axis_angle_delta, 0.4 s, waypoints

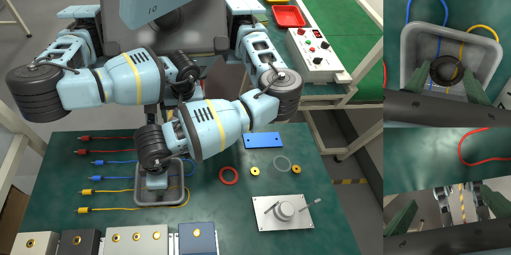R 305 33 48, 0 1 -100, 0 -100 -1, 110. L 506 -51 23, 0 -1 -100, 100 -5 0, 57. Base. Camera 739 -3 644, -55 8 -83, 11 99 2

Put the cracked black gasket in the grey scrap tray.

right position: 0.0 0.0 0.0
left position: 0.0 0.0 -0.9; gripper: 5.2
